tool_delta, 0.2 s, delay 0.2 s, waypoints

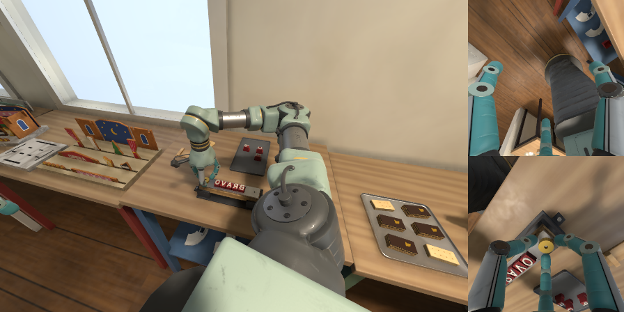R -106 479 447, 0 100 0, 0 0 100, 33, tips 0 -25 147, 21 12 147, -21 12 146. L -392 235 85, 0 100 0, 46 0 89, 142, tips 0 82 147, 71 -41 147, -71 -41 147. Base. Head -62 39. Camera 553, 0 64 77, 100 0 0

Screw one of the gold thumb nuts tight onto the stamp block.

R500500500500500424501t500500500i500500499m500500500 L500500500500500500500 B500500500 E503499
